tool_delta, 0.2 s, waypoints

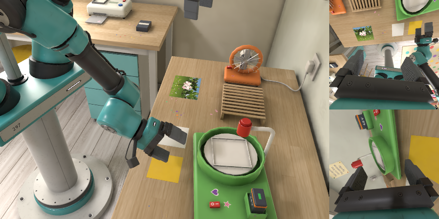R 31 601 517, 87 47 -17, -46 88 9, 94. L 100 287 764, 0 100 0, -49 0 -87, 94. Camera 706, 1 66 75, 100 -1 0

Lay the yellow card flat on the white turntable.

R500512508500500500500 L500500500
